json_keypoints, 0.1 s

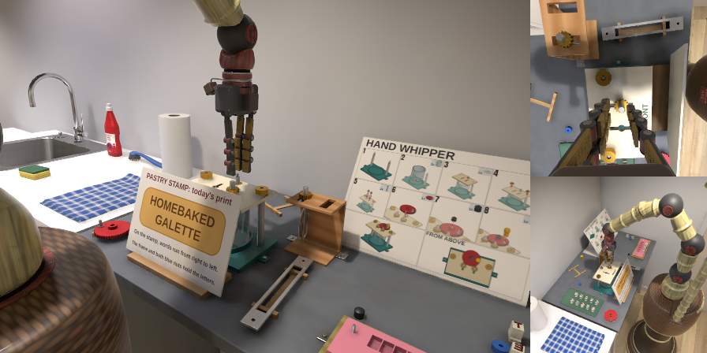R 518 -44 218, -1 0 -100, -100 1 1, 27. Base. Camera -62 -515 448, 78 53 -33, 57 -82 3
{"arm": {"points": [518.7, -44.2, 337.7, 541.4, -44.3, 217.5, 494.0, -43.9, 217.9]}, "base": [0.0, 0.0, 0.000]}

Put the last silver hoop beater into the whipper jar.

{"arm": {"points": [547.2, -80.9, 350.9, 569.6, -81.0, 230.6, 522.2, -80.6, 231.1]}, "base": [0.2, 0.0, 0.000]}
